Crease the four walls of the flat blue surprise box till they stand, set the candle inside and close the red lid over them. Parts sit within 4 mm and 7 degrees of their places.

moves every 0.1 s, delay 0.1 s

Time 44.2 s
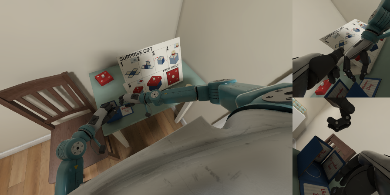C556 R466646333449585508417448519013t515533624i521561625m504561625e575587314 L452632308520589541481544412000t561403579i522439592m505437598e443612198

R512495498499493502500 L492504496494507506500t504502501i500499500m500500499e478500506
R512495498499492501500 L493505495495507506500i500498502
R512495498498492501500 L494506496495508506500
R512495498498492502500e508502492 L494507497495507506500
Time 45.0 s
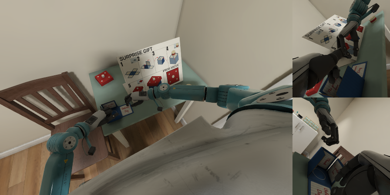C556 R476642331445583493416445503013t515533624i521561625m504561625e582588309 L447638305512596527461529413000t564404580i522438593m505437597e431611202

R509500499499492502500 L501512500
R508502499498493502500 L500510500
R507505499498494501500 L500508500
R504508499499496501500 L500506499
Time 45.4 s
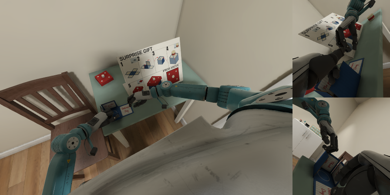C556 R480643330444582485418443495013t515533624i521561625m504561625e582589309 L447642305512596527461530413000t564404580i522438593m505437597e431611201

R502513500 L501507498
R501514500 L500507498m500500502
hold
R499502500
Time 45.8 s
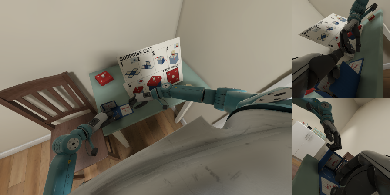C556 R480647330444581484418442494013t515533624i521561625m504561625e579591307 L447643305512595528461531413000t564404580i522438593m505436596e431611201

Lm499501503
hold
R500500501 Lm500501503
Lm500501503
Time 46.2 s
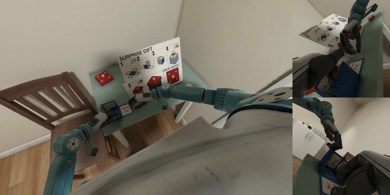C556 R480647330444581484418443494013t515533624i521561625m504561625e579591307 L447643305512595528461531413000t564404580i522438593m505436597e431611201

R499503501 L500507498
R498510500 Lm500501503
R498514499
R497513499
R496509499 Lm500501503
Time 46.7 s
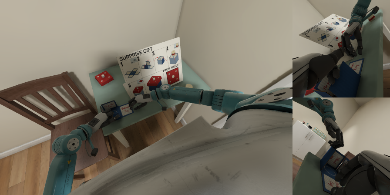C556 R479651330444581484418443494013t515533624i521561625m504561625e576594306 L447642305512595529461531413000t564404580i522438593m505437597e431611201

R496506498
R496503498
R495502498
R493501498
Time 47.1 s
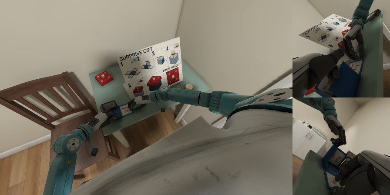C556 R478653329444581484418443494011t516535624i521561625m504561625e575594306 L447642305512595529461531413000t564404580i522438593m505437597e431611201

R492501497t499498501
R493500497t499498501 Lm501501503
R494499497
R495497498
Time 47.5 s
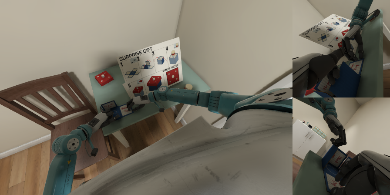C556 R476652329444582485418443494015t515531625i521561625m504561625e574594307 L447642305512595529461531413000t564404580i522438593m505438597e431611201

R496495498 L500508499m500499503
R496491499t501504500
R496487499t502506499
R495484498t502508499 Lm500499503
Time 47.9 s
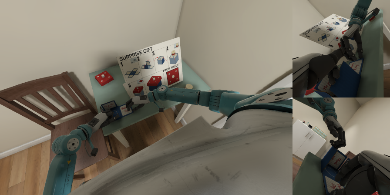C556 R475649328444582485418443494019t513527626i521561625m504561625e576593308 L447642305512595529461531413000t564404580i522438593m505438597e431611201

R493483497t503509498
R490482495t503510498
R486482494t503511497 Lm500499503
R483483492t504511497
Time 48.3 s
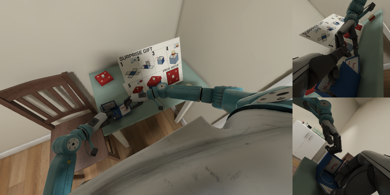C556 R473642327445582485418443494017t513529625i521561625m504561625e578589311 L447642305512595529461531413000t564404580i522438593m505438597e431611201

R480486491t504511497 Lm500498504
R477490492500499500500t504509498
R476491496t502503500
R474494500501500499500t500498501
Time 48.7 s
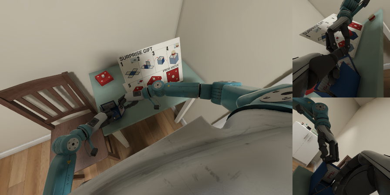C556 R465636325445582485418444493004t518541622i521561625m504561625e574587315 L447642305512595529461531413000t564404580i522438593m505437597e431611201

R471497502502500498500t499496501
R471501502502500498500t498495501 Lm499498504
R472506503503500497500t498495501
R474511501503500497500t498495501
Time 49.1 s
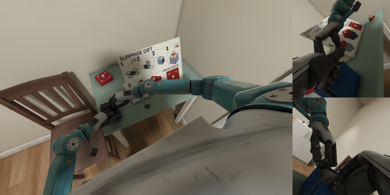C556 R454636325447584486416446492008t517537623i521561625m504561625e563586320 L447642305512595529461531413000t564404580i522438593m505436597e432611201

R477514499503500497500t498496501
R482517497t498497501
R487520498501500498500 Lm500500504
R491520499501500499500
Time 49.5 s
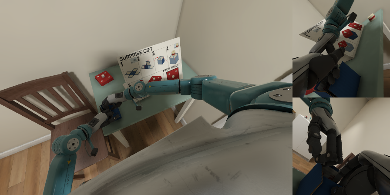C556 R445642325450586489414449490013t515533624i521561625m504561625e553588319 L447642305512595529461531413000t564404580i522438593m504436597e431611201

R495518500
R498516500m500498499 Lm501500503
R499513500 Lm501500503
R500509500 Lm501500503
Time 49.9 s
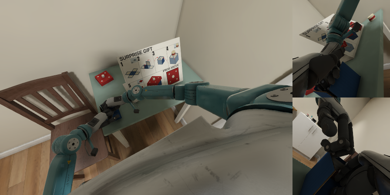C556 R443649324451586490414450489013t514533624i521561625m504561625e549592315 L447642305512595529461531413000t564404580i522438593m505437598e431611201

R500505500t501500500
Lm500500503
hold
Rt501498501
hold
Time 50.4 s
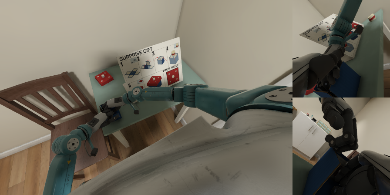C556 R443650324451587490414450490011t515534624i521561625m504561625e549593314 L447642305512595529461531413000t564404580i522438593m505437597e431611201

hold
Rt501497501 Lm500499503
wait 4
R500500500t501496500
R500495500
R501488501
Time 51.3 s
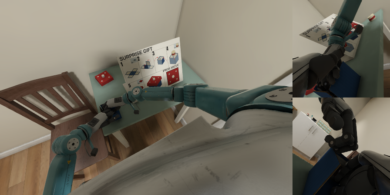C556 R443649324451587490414450490014t516532624i521561625m504561625e549592315 L447642305512595529461531413000t564404580i522438593m505437597e431611201

R503482501
R506479501t500501500e513490510
R510479502499500501500t500502500e517491508
R515480504498500502500t499503500e521492506
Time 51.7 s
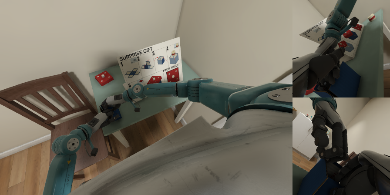C556 R446641325451586490414450490014t516531624i521561625m504561625e555588319 L447642305512595529461531413000t564404580i522438593m505437597e431611201

R520483503497500503500e524494502
R522488502497500503500 L500507499
R523492500497500503500 L500505499
R522494499 L500503500
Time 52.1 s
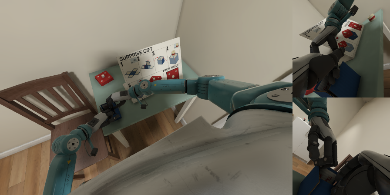C556 R454635325447584487416446492012t515533624i521561625m504561625e565586319 L447642305512595528461531413000t564404580i522438593m505437598e431611201

R521494500498500502500 L500501501m500500502
R516492501 L500497501
R508490500 L500492500
R502489500 L500490500m500500499
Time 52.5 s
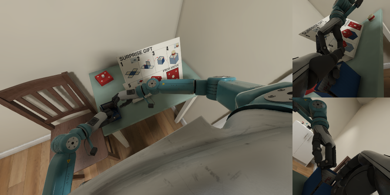C556 R461632325445583485417444493012t515533624i521561625m504561625e572584318 L447641305512596527461529413000t564404580i522438593m505437600e431612202

L500494500m500500498
R500498500
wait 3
Rt500496501i500506502m500498499
Rt500483502i499520503m501488487
